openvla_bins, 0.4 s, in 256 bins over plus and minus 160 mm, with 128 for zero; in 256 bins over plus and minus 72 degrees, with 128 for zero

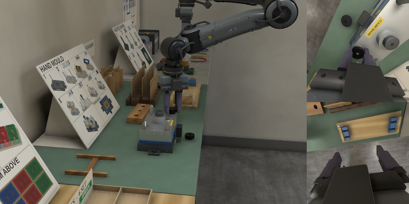R 137 -279 1666, -1 95 31, 14 -31 94, 94. L 64 24 1354, -1 95 31, -96 8 -28, 29. Base. Camera 536, 1 -95 -31

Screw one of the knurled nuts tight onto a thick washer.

128 128 128 128 128 128 255 128 128 128 128 170 142 3 128 128 128
